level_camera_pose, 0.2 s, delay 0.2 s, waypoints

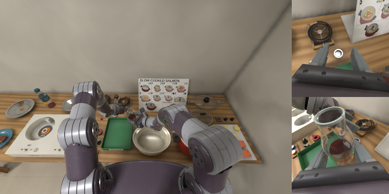R -97 730 443, -75 46 48, 54 0 84, 69. L -170 752 554, 33 69 64, 89 0 -46, 60. Base. Head 0 49. Camera 895, 0 75 66, 100 0 0
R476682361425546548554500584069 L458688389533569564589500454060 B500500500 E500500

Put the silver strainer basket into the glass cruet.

R476682361425545549555500583059 L458700388534570563588500452060 B500499500 E497500
